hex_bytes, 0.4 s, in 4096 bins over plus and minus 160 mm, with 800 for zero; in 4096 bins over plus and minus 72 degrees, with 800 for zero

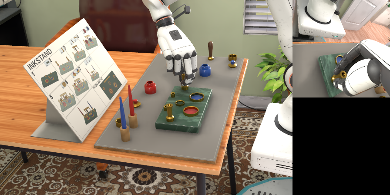R 78 690 1319, 0 100 0, 43 0 -90, 8, tips 22 50 177, 34 78 178, 9 81 177, -15 61 79, -31 60 72. Camera 1513, -4 50 87, 100 8 0

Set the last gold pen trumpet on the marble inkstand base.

7F28078018067F545DD6B7FE7B580580789A7F980084F8017FA7F681A7F7801832
